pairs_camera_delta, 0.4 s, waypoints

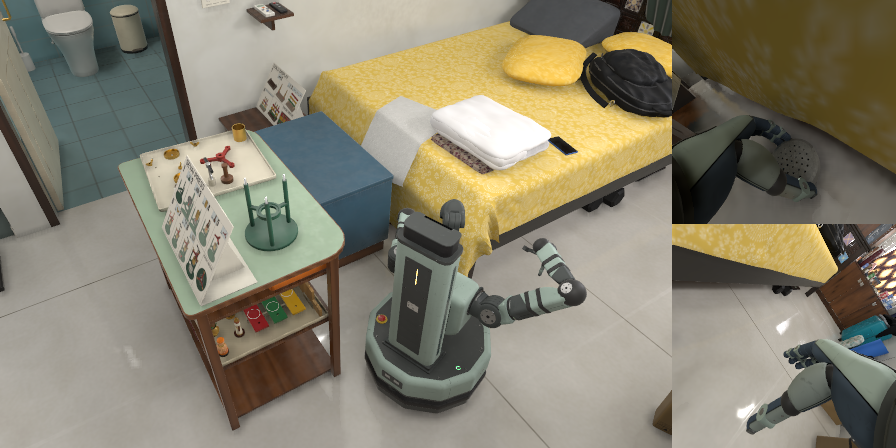R 879 183 2143, 2 74 68, 76 -45 47, 81, tips 13 -10 103, 18 89 104, 3 90 105, -11 90 102. L 403 166 2812, 41 63 66, 19 65 -74, 60, tips 13 2 104, 20 -70 106, 6 -71 105, -8 -36 47. Base. Camera 2032, -2 -74 -67

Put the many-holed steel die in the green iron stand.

R: position x=+0 y=+0 z=+0 rotation rx=+0.1 ry=+0.1 rz=-0.2 | L: position x=-29 y=+17 z=-18 rotation rx=+0.0 ry=+0.4 rz=+0.3 grip=-14 thumb thumb_x=+0 thumb_y=-11 thumb_z=+1 index index_x=+0 index_y=+6 index_z=+0 middle middle_x=+0 middle_y=+4 middle_z=-1 ring ring_x=+0 ring_y=+0 ring_z=+0 | base forward=+0 left=+0 turn_left=+0.0
